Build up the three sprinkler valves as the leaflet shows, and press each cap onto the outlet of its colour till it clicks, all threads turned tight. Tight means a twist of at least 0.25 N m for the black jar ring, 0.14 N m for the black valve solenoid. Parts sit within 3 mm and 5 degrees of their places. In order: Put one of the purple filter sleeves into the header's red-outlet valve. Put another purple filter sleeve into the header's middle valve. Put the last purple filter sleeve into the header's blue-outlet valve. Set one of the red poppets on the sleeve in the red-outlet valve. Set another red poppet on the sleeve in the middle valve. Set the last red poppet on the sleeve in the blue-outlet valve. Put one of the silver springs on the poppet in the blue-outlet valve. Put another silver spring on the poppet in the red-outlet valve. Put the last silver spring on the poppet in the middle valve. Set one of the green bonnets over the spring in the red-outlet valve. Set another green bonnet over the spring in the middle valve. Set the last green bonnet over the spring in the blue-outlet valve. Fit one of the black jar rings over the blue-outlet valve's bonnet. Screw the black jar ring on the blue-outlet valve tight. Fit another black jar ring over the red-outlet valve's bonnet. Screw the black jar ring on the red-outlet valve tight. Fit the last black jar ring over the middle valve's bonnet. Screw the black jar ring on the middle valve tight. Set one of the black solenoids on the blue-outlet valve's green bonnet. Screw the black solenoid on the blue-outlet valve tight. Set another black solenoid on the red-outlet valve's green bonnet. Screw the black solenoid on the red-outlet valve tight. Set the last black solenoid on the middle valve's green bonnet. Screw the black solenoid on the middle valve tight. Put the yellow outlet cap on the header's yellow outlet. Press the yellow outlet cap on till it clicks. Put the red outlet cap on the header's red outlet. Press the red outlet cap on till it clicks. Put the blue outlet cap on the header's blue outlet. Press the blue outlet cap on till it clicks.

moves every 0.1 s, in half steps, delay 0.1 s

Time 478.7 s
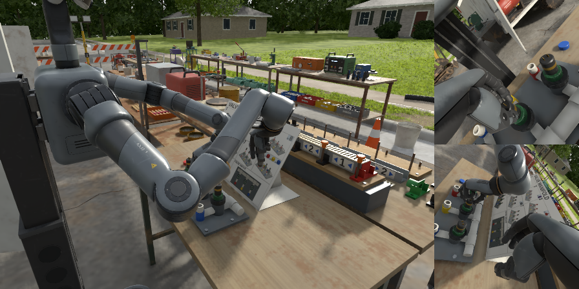C522 R533594449500600500486500599037t516520623i526574624m506574625r487540566e481577368 L485631493499600500597501526017t521468623i525436624m506434624r486458556e434558531

Lt500501500i500499500m500499500
L502502500500502500500t500501500i500499500m500499500
L502502502t499502500i500499500m500498500
L500502502502500500500t499502500i500499500m500498500
